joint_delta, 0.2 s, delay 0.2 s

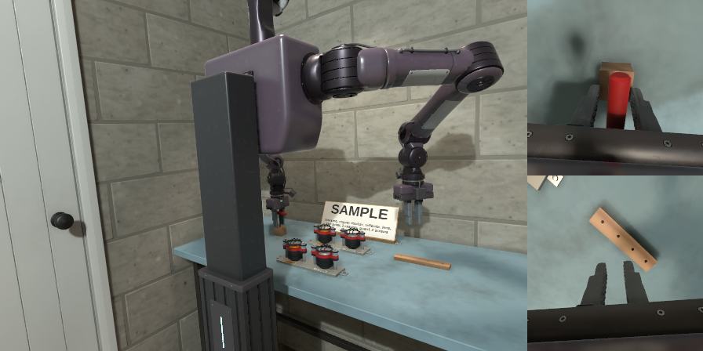R joints 90 52 -120 101 -60 -6 89, 440 -268 146, 0 0 -100, 74 -67 0, 20. L joints 70 51 -108 81 -54 -8 28, 457 318 55, 0 0 -100, -100 3 0, 37. Torso joints 884. Base. Camera -600 -560 439, 74 67 -11, 66 -75 -7

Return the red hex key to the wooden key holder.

R498499499499502499499500 L565549511583431501530500 T501 B500500500
